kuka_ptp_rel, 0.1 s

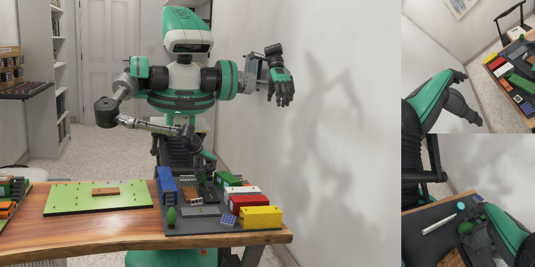R joints 72 27 -87 96 99 -63 -61, 366 47 814, -1 0 -100, -51 86 0, 28, tips 15 26 124, 23 69 125, 6 68 126, -10 40 66, -22 39 60. L joints -37 80 80 136 89 -90 36, 360 328 1126, 0 -1 -100, -100 1 0, 96, tips 15 12 123, 21 -106 124, 4 -106 125, -13 -107 122, -28 -104 102. Torso joints 251. Base. Camera 1654 -231 1336, -95 19 -25, 19 98 5

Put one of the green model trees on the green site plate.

R: GRIP(10.5)
R: SET_thumb({thumb_x 0.1, thumb_y 3.0, thumb_z -1.2})
R: SET_index({index_x 0.5, index_y -3.1, index_z -1.0})
R: SET_middle({middle_x 0.0, middle_y -1.7, middle_z -1.0})
